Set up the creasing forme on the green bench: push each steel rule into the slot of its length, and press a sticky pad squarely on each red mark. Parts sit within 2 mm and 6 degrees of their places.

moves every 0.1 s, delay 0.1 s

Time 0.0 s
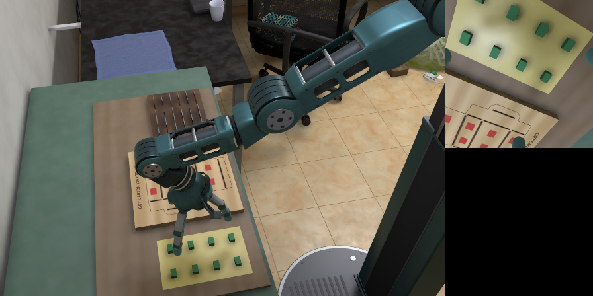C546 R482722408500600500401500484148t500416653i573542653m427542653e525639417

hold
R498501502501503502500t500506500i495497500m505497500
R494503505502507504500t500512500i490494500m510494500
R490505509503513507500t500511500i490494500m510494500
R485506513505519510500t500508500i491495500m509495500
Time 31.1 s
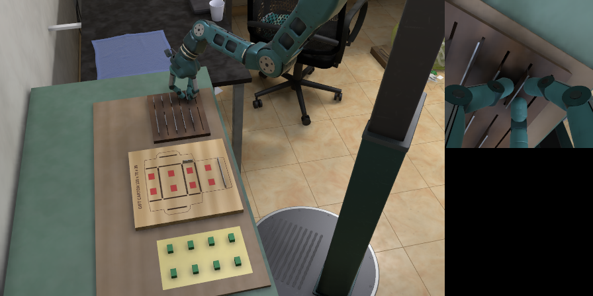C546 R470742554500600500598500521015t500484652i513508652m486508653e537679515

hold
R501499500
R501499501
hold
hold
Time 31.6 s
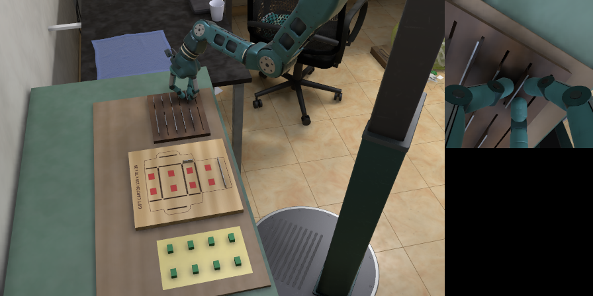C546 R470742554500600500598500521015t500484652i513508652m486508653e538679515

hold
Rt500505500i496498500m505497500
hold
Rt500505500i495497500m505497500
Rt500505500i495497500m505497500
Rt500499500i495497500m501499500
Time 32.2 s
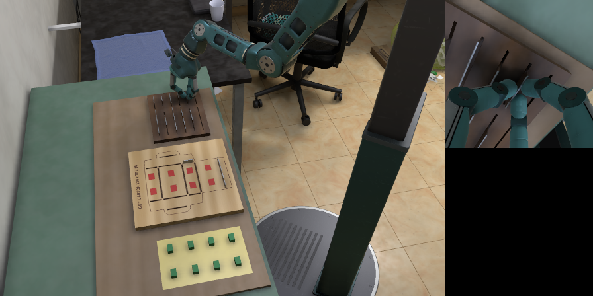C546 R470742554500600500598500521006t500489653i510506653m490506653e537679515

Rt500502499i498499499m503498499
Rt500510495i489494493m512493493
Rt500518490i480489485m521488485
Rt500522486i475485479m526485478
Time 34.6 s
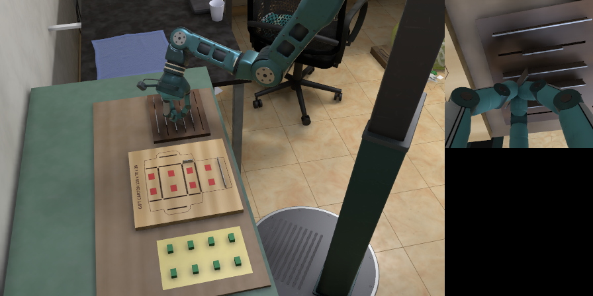C546 R463733514500600500543500590000t500491652i506503651m495503652e532680505

R495501467499481500500
R495502466499481500500
R495502467499481500500
R495502468500481500500
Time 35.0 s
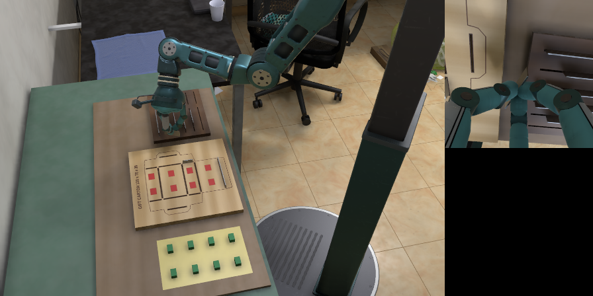C546 R461734498500600500513500599000t500491652i506503651m495503652e527678500

R496502471500481500500
R497502476500482500500
R498502483499484500500
R498505490499489500500
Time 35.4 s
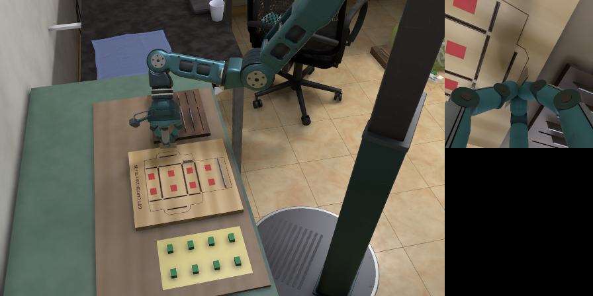C546 R459735488500600500489500599000t500491652i506503651m495503652e523676497

R499511496500495500500
R500512499
hold
R500501501
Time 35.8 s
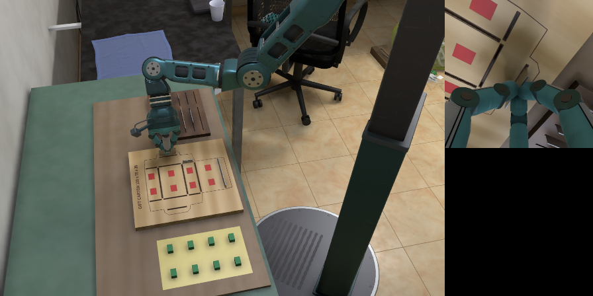C546 R459739485500600500479500598000t500491652i506503651m495503652e521675496

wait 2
R500500500
hold
R501500500499500502500
R502500500498500507500
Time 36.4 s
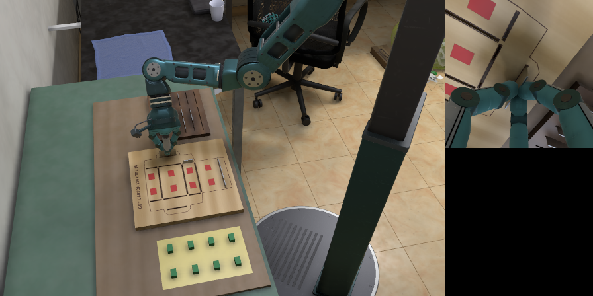C546 R459739485499600500479500598000t500491652i506503651m495503652e521675496

R502500500498500509500
R502502501
R501503501
R501503501
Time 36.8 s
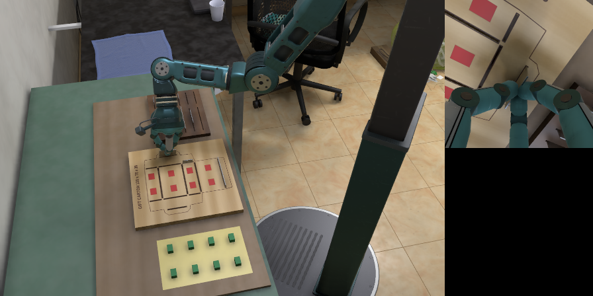C546 R459739485491600498479500598000t500491652i506503651m495503652e526678496

R500503500501500497500
R498504500502500492500
R497503499502500491500
hold
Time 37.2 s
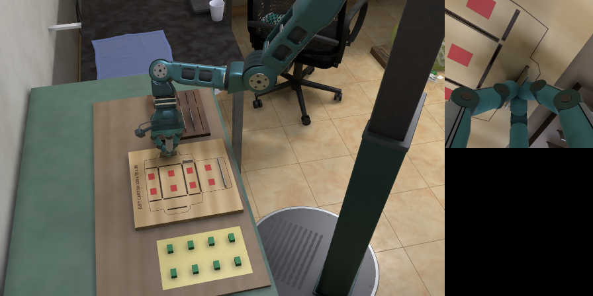C546 R459740486496600499479500598000t500491652i506503651m495503652e523676496

hold
hold
hold
R500500500
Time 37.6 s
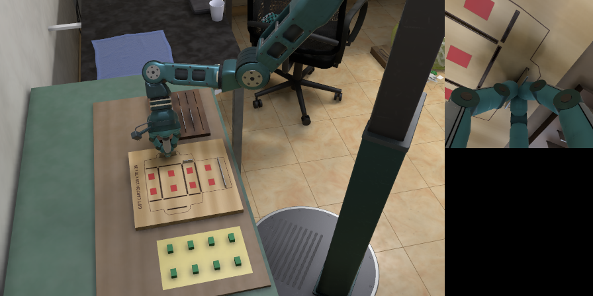C546 R459741485500600500479500598000t500491652i506503651m495503652e520675496

R500502500
R499504500
R500505500
R500505500
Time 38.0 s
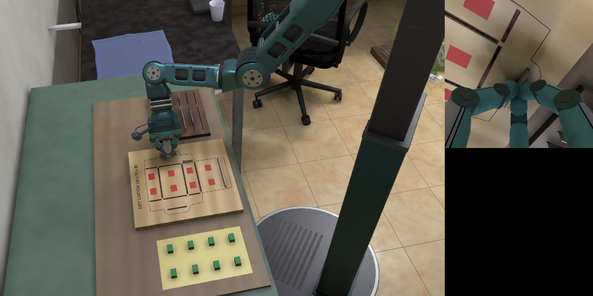C546 R459742485500600500479500598000t500491652i506503651m495503652e520675496

R500504500
hold
hold
Rt500516492i481489487m519489486
